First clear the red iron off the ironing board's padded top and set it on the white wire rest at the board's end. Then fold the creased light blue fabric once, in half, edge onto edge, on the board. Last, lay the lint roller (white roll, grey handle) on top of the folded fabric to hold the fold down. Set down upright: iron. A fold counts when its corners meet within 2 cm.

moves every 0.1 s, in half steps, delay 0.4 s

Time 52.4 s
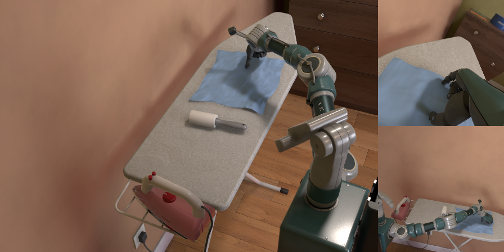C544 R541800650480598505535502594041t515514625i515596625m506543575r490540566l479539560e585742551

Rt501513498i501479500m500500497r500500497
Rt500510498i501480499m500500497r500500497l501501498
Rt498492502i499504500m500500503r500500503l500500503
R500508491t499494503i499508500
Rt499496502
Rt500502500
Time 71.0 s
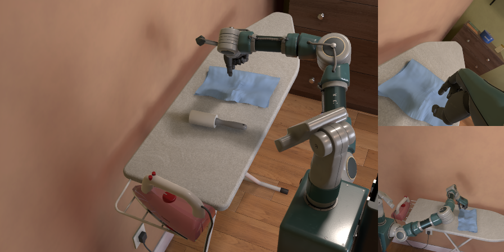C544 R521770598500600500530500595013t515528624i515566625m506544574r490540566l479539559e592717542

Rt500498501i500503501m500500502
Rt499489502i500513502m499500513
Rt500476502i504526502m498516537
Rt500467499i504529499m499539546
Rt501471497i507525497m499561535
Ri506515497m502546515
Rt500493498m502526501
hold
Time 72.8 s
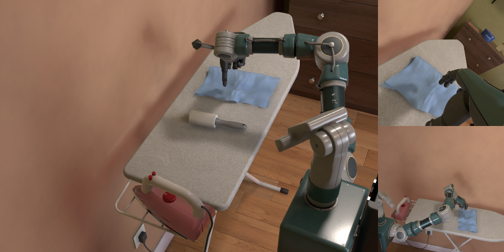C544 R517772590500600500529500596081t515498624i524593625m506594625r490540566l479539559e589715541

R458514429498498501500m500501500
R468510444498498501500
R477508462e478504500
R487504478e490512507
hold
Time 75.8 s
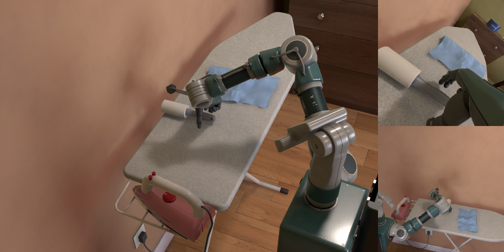C544 R493795567492600503536500593077t515501625i524593626m506593625r490540566l479539559e566716540

R456510524502500504500
R460510522
R466508517
R472506511
R485502505
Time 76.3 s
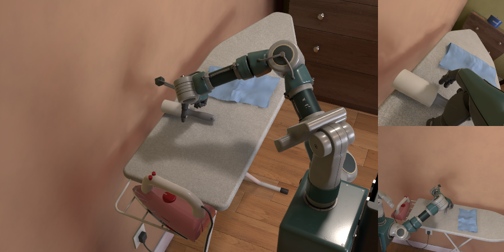C544 R480795574484599506539500592078t515501625i524593626m506593625r490540566l479539559e556719538

hold
hold
hold
Rt500501500i500499500m500497500
Rt500503500i500497500m500495500
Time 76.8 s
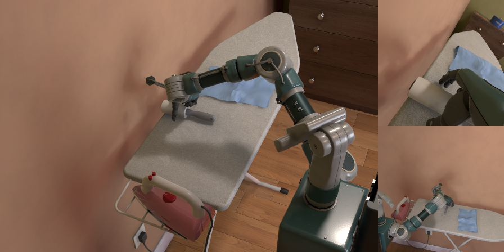C544 R473797578484598506539500592078t515501625i524593626m506593625r490540566l479539559e550722537

Ri500496500m500495500
Rt500503500m500495500
Rt500503500i500496500m500495500
Rt500503500m500495500
Rt500503500i500496500m500495500
Rt500503500i500496500m500495500
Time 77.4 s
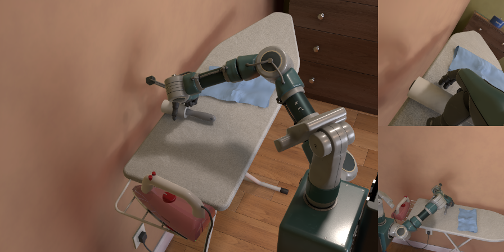C544 R474797578484598507539500592071t515503625i524590626m506588625r490540566l479539559e550722537

Rt500503500i500496500m500495500
Rt500503500i500496500m500495500
Rt500504500i500496500m500495500
Ri500496500m500495500
Rt500504500i500495500m500495500
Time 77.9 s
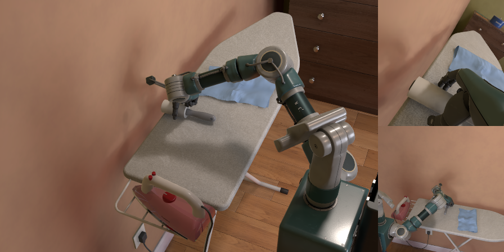C544 R474797578484598506539500592060t515507625i524584626m506581625r490540566l479539559e550722537

Rt500504500i500495500m500495500
Rt500504500i500494500m500495500
Rt499500500i500494500m500500499
Ri500494500
Rt500501500i500499500m500498500
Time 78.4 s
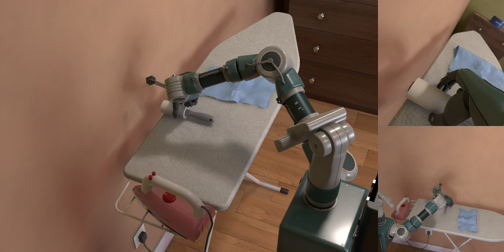C544 R474797578484598506539500592048t515512625i523577626m506573625r490540566l479539559e550722537

Rt501510499i500497499m500495499r500500499
Rt501517498i499494498m500492498r500500497l500500497
Rt502520497i499492498m500491497l501500497
Ri499492498r500500497
Rt501519497i499490498m500490497r500500497l501501498
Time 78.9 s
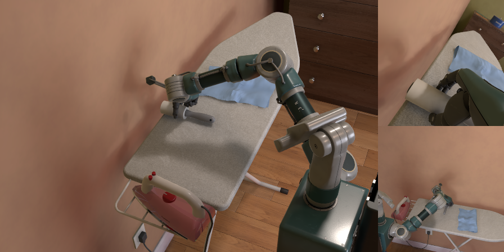C544 R474797578484598506539500592046t515511625i524572626m506572625r490540566l479539559e550722537

Rr500500497l500500498
Rr500500497l500500498
R501496497i499491498r500500497l500500498
R502484499
R502466499r500501497l500501498
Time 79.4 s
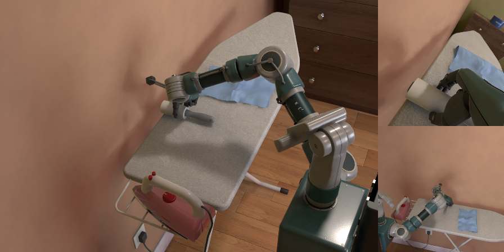C544 R474797578484598506539500592043t515514624i524571625m507571625r490540561l479540555e550722537

R504442500e514492502
R513426505e528498511
R537430524r499501499l500501499e544498516
R559448542500498500500
R574472555500496500500
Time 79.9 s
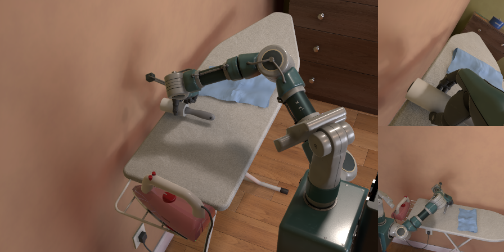C544 R474791578484598506539500592043t515514624i524571625m507571625r491541557l479541552e552720537

R584490561500496500500r500502499
R587500564500496500500
R587502564500496500500
R586500562502496499500
R586502562502496499500
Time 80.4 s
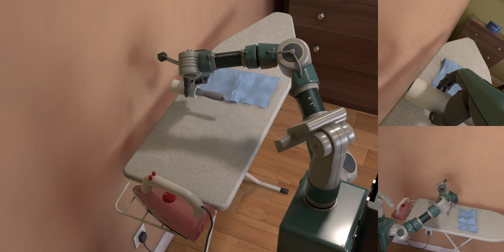C544 R489780589483598506537501593043t515514624i524571625m507571625r490542556l478542551e568720542

R583510559502496499500
R576522554500496500500
R554542538
R533554522
R514554506502500499500
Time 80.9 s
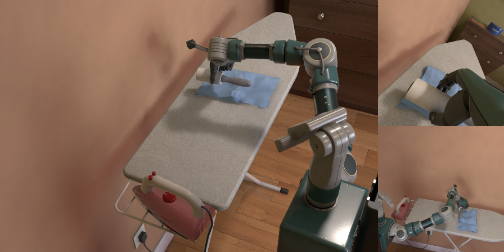C544 R511781607483598505533500594043t515514624i524571625m507571625r490543556l478542551e588726546

R504544500
R501532497
R501522497
Rt502519497m499490497
hold
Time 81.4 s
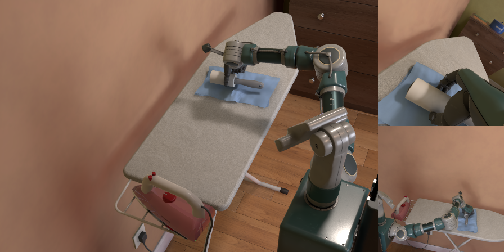C544 R519794613483598505532501595043t515514624i524571625m507571625r490543556l478542551e593732548

hold
R501500497
hold
Rt501514498i500493499m500493498
Rt500505500i500498500m500497500
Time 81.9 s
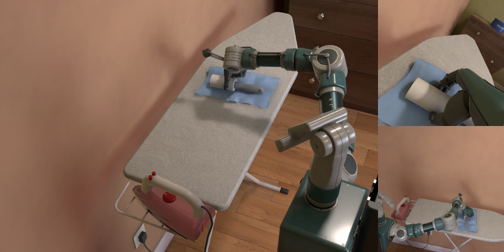C544 R519796613483598505532500595043t516514624i523571625m506571625r490543556l478542551e593733548

Rt500499500i500501500m500501500
Rt500499500i500501500m500501500
R501502497t500499500i500502500m500502500
Rt500498500i500502500m500502500
Rt500495500i500507500m500507500r500499501l500499501
Rt499491500i500513500m500514500r500499502l500499504
Rt499491500i500514500m500515500r500498506l500499503
Rt499495500i500510500r500499504l501499505
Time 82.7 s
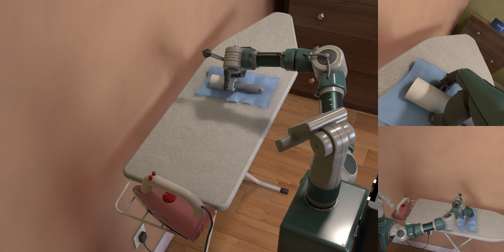C544 R519797613483598505532501595047t516511625i524574626m506573625r490543556l478542551e593733548

Rt500499500r500497504l501499504
Rt500501500r500498503l501499504
Rr500499503
hold
Rr500501502l500500501
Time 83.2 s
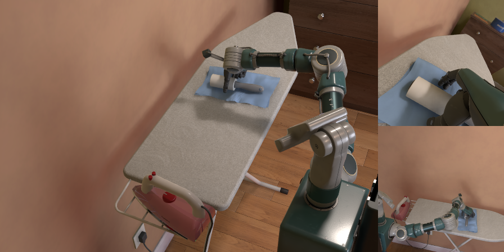C544 R519797613483598505532500595073t515502625i524589626m506589625r490541561l478540556e593733548

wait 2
R501484497
R501468497r500500501
R500446496
R500432491
R496420482500498500500
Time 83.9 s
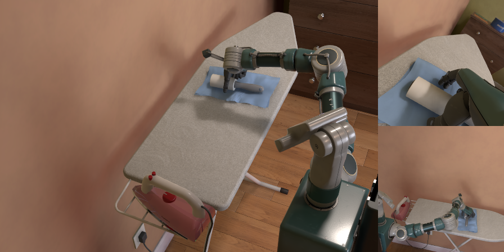C544 R519797613483598505532501595072t515503625i524590626m506590625r490540565l479539560e593733548

R491416473
R489420463
R487430460
R490448467
R493464477
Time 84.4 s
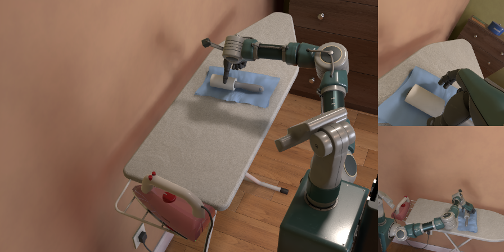C544 R518781611483598505531501595072t515503625i524590626m506590625r490540566l479539560e594728546

R498482487
hold
hold
hold
hold
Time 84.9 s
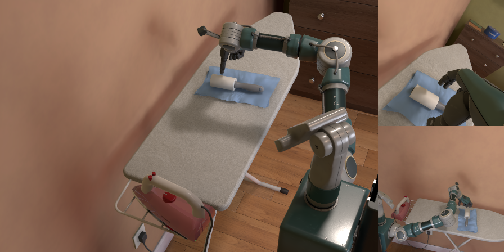C544 R516767604483598505531500595072t515503625i524590626m506590625r490540566l479539560e594723544

hold
hold
hold
hold
hold
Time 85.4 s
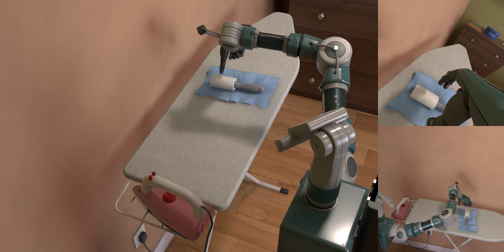C544 R516767604483598505531500595072t515503625i524590626m506590625r490540566l479539560e594723544

hold
hold
hold
hold
hold
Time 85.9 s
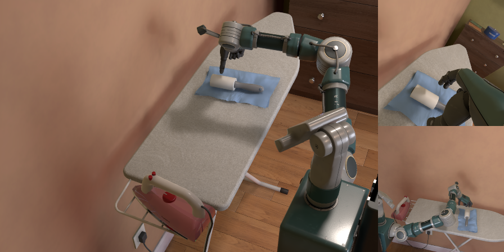C544 R516767604483598505531500595072t515503625i524590626m506590625r490540566l479539560e594723544

done
